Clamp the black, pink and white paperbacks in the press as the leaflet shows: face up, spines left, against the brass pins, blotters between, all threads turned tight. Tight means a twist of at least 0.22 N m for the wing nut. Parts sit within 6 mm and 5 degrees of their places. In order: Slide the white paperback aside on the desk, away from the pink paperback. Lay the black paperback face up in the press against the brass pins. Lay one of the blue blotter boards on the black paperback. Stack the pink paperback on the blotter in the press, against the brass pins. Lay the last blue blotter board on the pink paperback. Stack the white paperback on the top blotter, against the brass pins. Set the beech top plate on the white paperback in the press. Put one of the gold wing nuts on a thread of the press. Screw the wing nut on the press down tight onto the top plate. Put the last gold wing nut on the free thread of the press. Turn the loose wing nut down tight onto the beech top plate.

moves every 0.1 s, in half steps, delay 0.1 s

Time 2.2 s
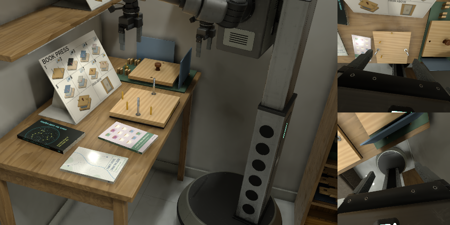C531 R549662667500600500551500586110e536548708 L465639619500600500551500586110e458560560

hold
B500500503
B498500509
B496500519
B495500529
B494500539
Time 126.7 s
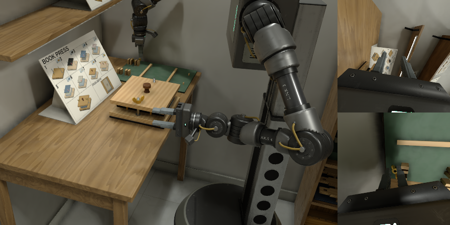C531 R471697736504598518495518402017e518593715 L491663517403505525495400499040e603647458

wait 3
R500508502498498498500
R499516504499494496500
R496528509499488492500
R494534511498486491500
R498536512498488491500
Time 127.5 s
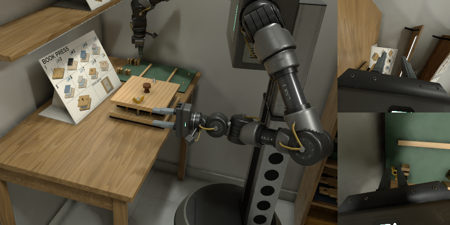C531 R470701737506598517501517402017e514598709 L491663517403505525495400499040e603647458

R501532508497492493500
R501524506499496496500
R500514502e490534476
R500506502500500498500e495518483
Re498508491
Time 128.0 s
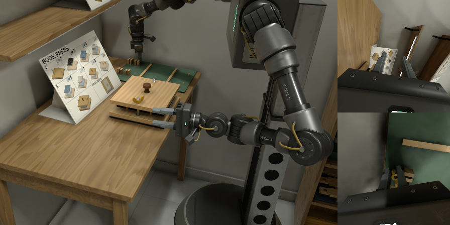C531 R470707739510598516506516401017e511607702 L491663517403505525495400499040e603647458

R500500500
hold
hold
R500500500500500500483
hold
hold
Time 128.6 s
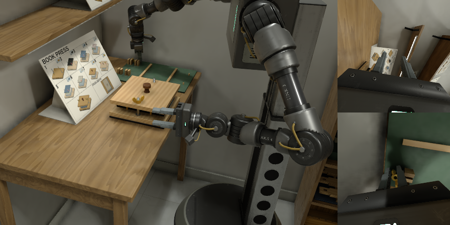C531 R470707739510598516506516401012e510607701 L491663517403505525495400499040e603647458

hold
hold
hold
R502490498502500502500
R501476494503500505500
R503456484502500509500
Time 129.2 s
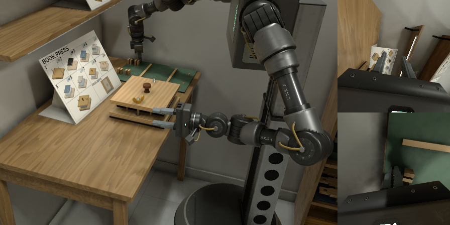C531 R471706739510598517506516402004e512603705 L490663517403505525495400499040e603647458

R504442468502496509500
R511442439501492504500
R518452412501486496500
R523464394500484490500
R524470389499482486500
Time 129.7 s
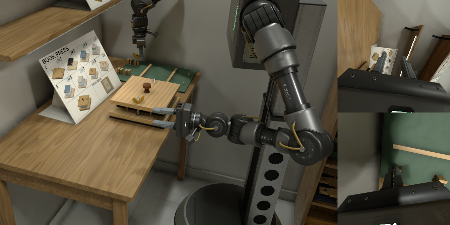C531 R473694725506598520512519403004e518590716 L491663517403504525495400499040e603647458

R527472385497482485500
R528474383496482487500
R532476384496484491500
R532478380493486495500
R532480382491488496500e474474473
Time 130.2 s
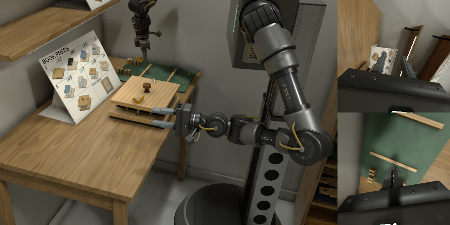C531 R480687697511598519528515405004e514587711 L491663517403505525495400499040e603647458

R531482378488488498500e468474466
R531482378488488498500
R533482378490488498500
R532480380490488498500
R532480382490488498500e461480444 Le500502500
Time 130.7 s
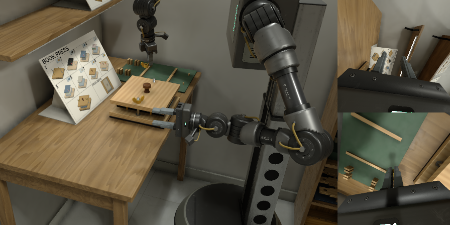C531 R487682667510599512538507408004e506583702 L491663517403505525495400499040e603647458

R528478389490490498500e460474442
R525478399490490498500e465480447
R518480422492492499500e477492461
R511484451494494499500e486492475
R506492479
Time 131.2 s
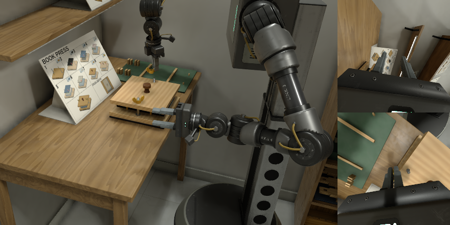C531 R493677643510599506546501411004e499579691 L491663517403504525495400499040e603647458

hold
hold
hold
hold
hold
hold
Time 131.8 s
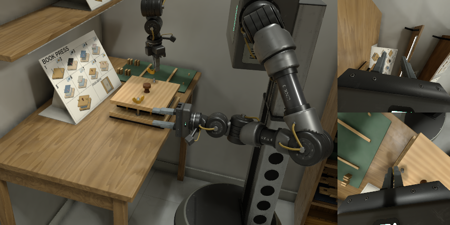C531 R494677642510599505546499411004e499579690 L491663517403505525495400499040e603647458

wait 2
R503500494
R504502489502500498500
R510504479503500494500
R513506474505500493500
R513508476503502492500
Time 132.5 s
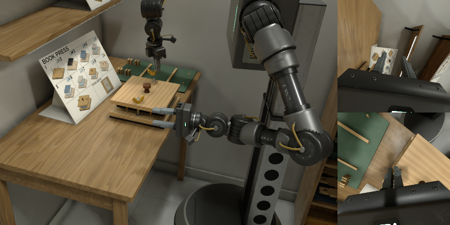C531 R495678638513599507546500411004e497580686 L491663517403505525495400499040e603647458

R509510483503502494500
R503514492
R502516498
R500518500
R500518500
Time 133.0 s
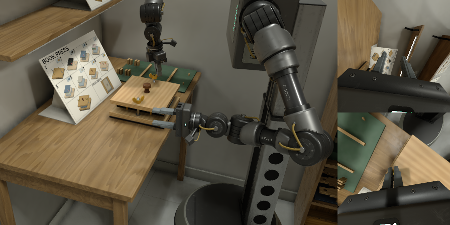C531 R496681636516598508545500411004e495583682 L491663517403505525495400499040e603647458

R500516500
R500510500
R500506500
R500504500
R500504500
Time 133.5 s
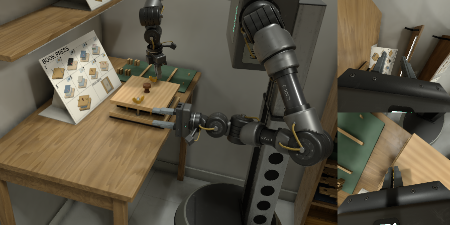C531 R496684636516598508545500411004e495585682 L491663517403505525495400499040e603647458

R500504500
R500504500
hold
hold
R500504498500504500500
R501504492500530500500
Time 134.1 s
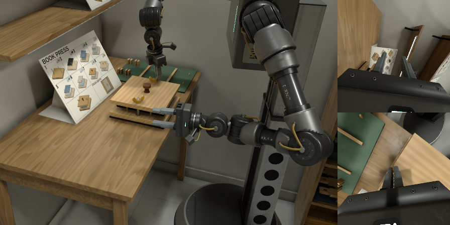C531 R496684636516598508545500411004e495585682 L491663517403505525495400499040e603647458

R503504486500560500500
R501504482498578500500
R501504482498576500500
R500502488500552500500
hold
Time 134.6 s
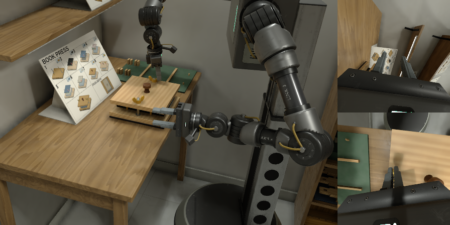C531 R497684633518598499494500400004e498589686 L491663517403504525495400499040e603647458

hold
hold
R500504498500500500540
R500504498500500500540
R500504498500500500540
R500502500500500500540
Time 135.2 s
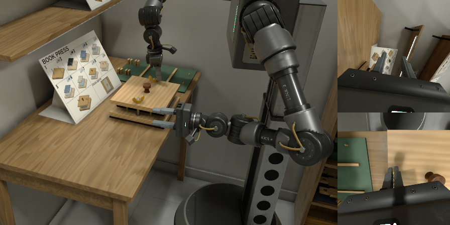C531 R497685633518598499492500400018e497590686 L491663517403505525495400499040e603647458

R500500500500500500533
hold
hold
R500498502
R493498503499500506500e501490504
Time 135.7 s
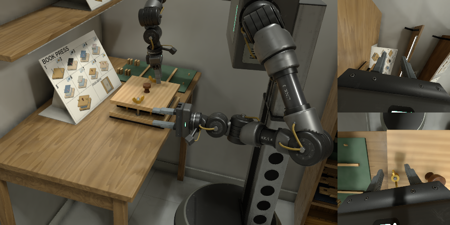C531 R497685633518598499492500400058e498590686 L491663517403505525495400499040e603647458

R482496509501500514500
R475494512502500523500
R471492513502500525500
R467492514502498521500
R458496519502492513500
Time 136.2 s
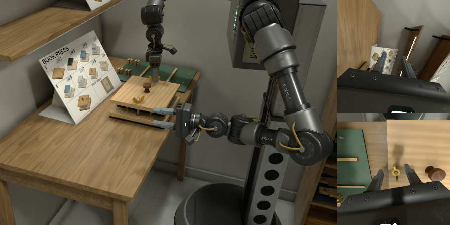C531 R492684635503600500492500400058e498587689 L491663517403505525495400499040e603647458

R458500527501488504500
R468500539500486500500
R485500546500486500500
R505500548500486500500
R523500541500486500500
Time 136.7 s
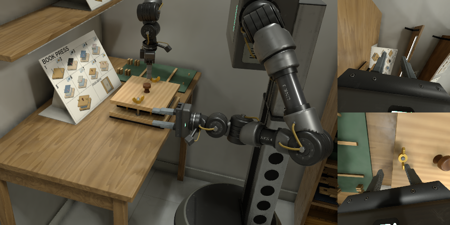C531 R485683643500600500502500400059e502585695 L490663517403505525495400499040e603647458

R537502529500486500500
R545502510500486500500
R546502492500486500500
R536500472500486500500
R522500457500484498500e477500461
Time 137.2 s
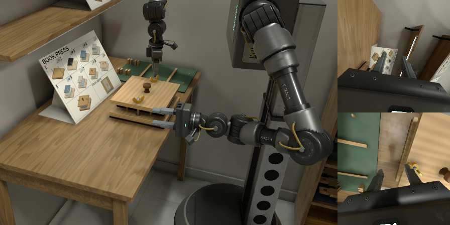C531 R494684647499600500514500401058e504586699 L491663517403505525495400499040e603647458

R503500450500484498500
R485500448500484500500
R467500457500486500500
R454500473500486500500
R448500495498486500500
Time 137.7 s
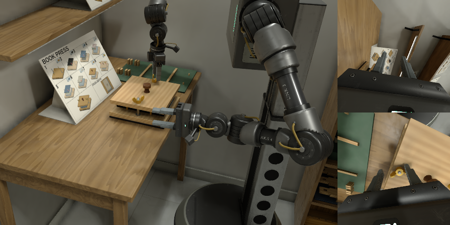C531 R491684636500600501526501404058e498586688 L491663517403505525495400499040e603647458

R449500513498486500500
R458500531500486500500
R474500542500486500500
R494500546500486502500
R512500547500488502500
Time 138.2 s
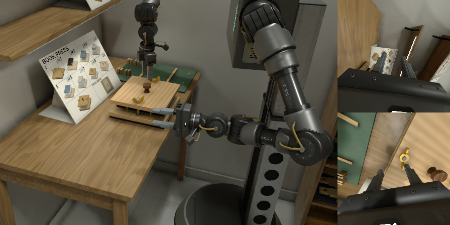C531 R482684641500600500539500408059e500585692 L491663517403505525495400499040e603647458

R528500538502488500500
R540500524502486500500
R546500502500484500500e505494507
R544500482500484500500e496500491
R531500463500486500500e485504473
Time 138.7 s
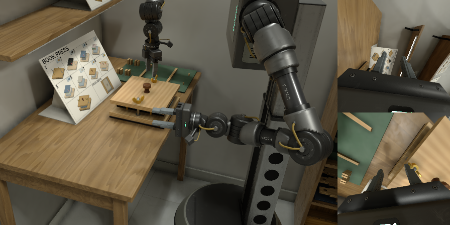C531 R489684647499600500549500413058e503584697 L490663517403505525495400499040e603647458

R517500452500486498500e477502459
R498502447500486498500e474500455
R479500449500484500500
R474500463500488500500
R481498480
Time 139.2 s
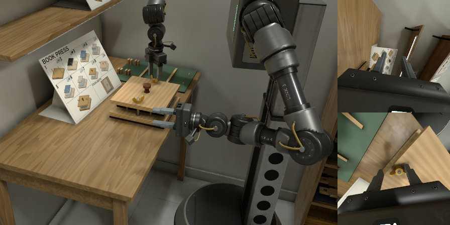C531 R490684636500600500559501420058e497584687 L491663517403505525495400499040e603647458

hold
hold
hold
hold
R478500498500494500500
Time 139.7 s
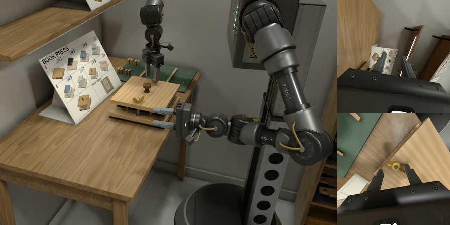C531 R488684634500600500560500420058e497584686 L491663517403505525495400499040e603647458

R459500501500488500500
R449500511500486500500
R458500527500486500500
R474500540500486502500
R491502549500486502500
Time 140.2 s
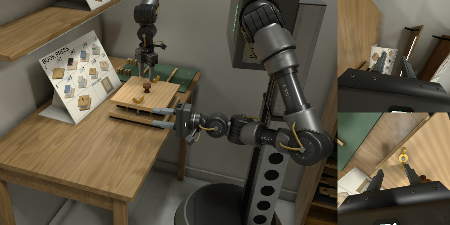C531 R480684636500600500567500426059e497583685 L491663517403505525495400499040e603647458

R512502545500488500500
R528502538500486500500
R541500522500486500500
R546500502500486500500
R544500482500486500500
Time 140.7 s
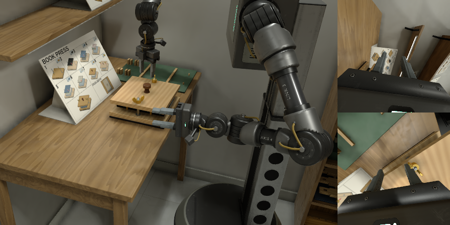C531 R484684645500600500576500435058e501583695 L490663517403505525495400499040e603647458

R535502464500484500500
R521502451500484498500
R504500444500484498500
R481500448500486498500e475494449
R463500457500486500500
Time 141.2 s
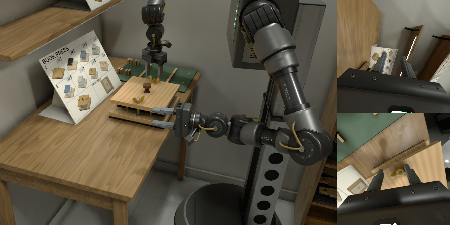C531 R489685636500600500584501445058e497583686 L491663517403505525495400499040e603647458

R452500475500486500500
R448500493498486500500
R454500516498488500500
R464500532500486502500
R480500545500486502500
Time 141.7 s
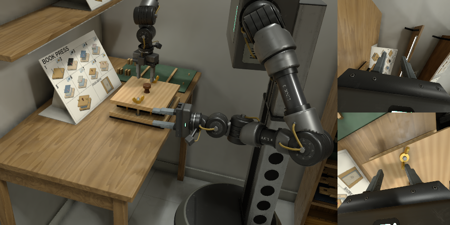C531 R479685633501600500590499456059e495582682 L491663517403504525495400499040e603647458

R497500548500486502500
R519500542500486500500
R535500533502486500500
R546500517502486500500
R549500497500486500500
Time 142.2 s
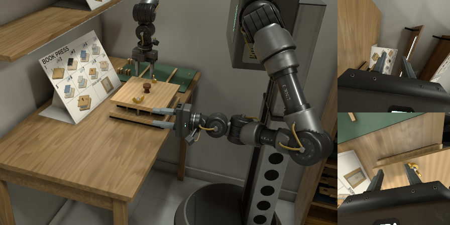C531 R480685641500600500594500466058e498581689 L490663517403505525495400499040e603647458

R543502475500484498500
R538502460500484498500
R520500447500484498500
R500500443500486498500
R477500447500486500500
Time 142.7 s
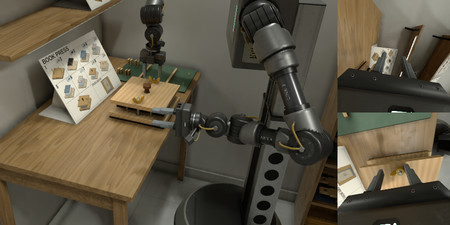C531 R488685635499600500598501479057e496582684 L491663517403505525495400499040e603647458

R467500459500488500500
R490498488498492500500e496494489
R523500516498496500485e507490520
R539504530e511496528
R534508525e510506524
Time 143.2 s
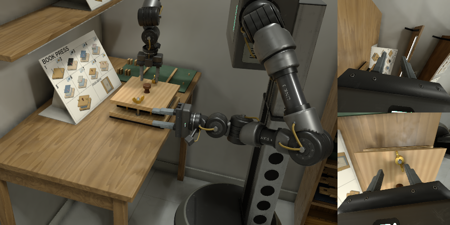C531 R488685631500600500599500487058e495581682 L490663517403505525495400499040e603647458

R518512511e506516511
R508518503e503520505
R500514500e500508500
Re500504500
hold
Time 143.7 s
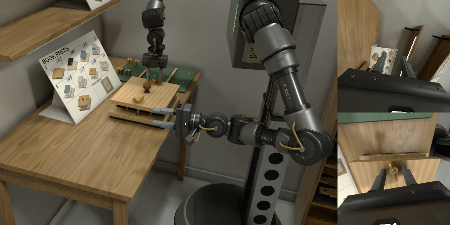C531 R491688633500600500599500487044e496584684 L490663517403505525495400499040e603647458

hold
hold
R500500500
R500500500500500500460
R500500500500500500460
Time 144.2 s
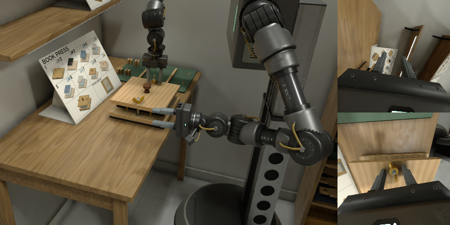C531 R491688634500600500599500487044e496584684 L491663517403505525495400499040e603647458

R500500500500500500460
R500500500500500500470
hold
hold
R500500500500506500500
R500500500500530500500
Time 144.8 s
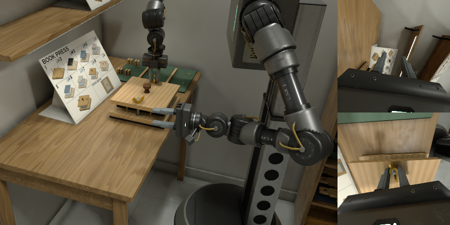C531 R491688634500600500599500486022e496584684 L491663517403505525495400499040e603647458

R500500500500556500500
R500500500500572500500
R500500500500576500500
R500500500500576500500
R500500500500576500500e502506502
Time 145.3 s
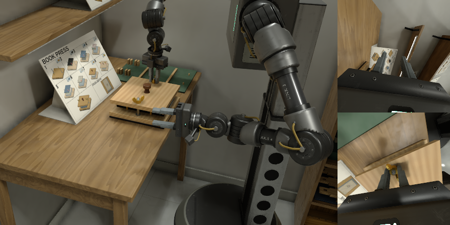C531 R491688634500600500580500439021e497587685 L491663517403505525495400499040e603647458

R500500500500578500500
R500500500500578500500
R500500500500578500500
R500498500500576500500
R500498500500578500500
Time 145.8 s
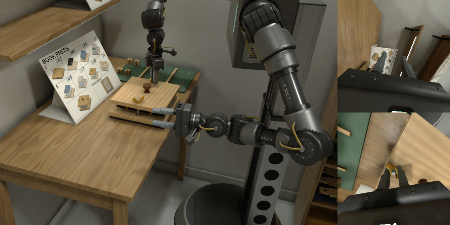C531 R491688634500600500532500405021e497589686 L491663517403505525495400499040e603647458

R500498498500576500500
R500498498500564500500
R500500498500548500500e500502500
R500500498500528500500
hold
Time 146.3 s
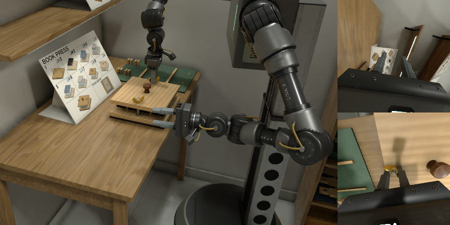C531 R491688634500600500475500403023e498591687 L491663517403505525495400499040e603647458

hold
hold
R500500500500504500523
hold
hold
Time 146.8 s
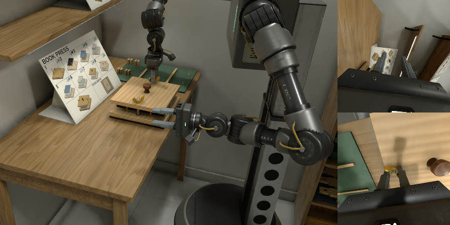C531 R491688634500600500473500404037e498591687 L491663517403505525495400499040e603647458

R500500500
R500500500
hold
R500492500
R500478500
R505458507
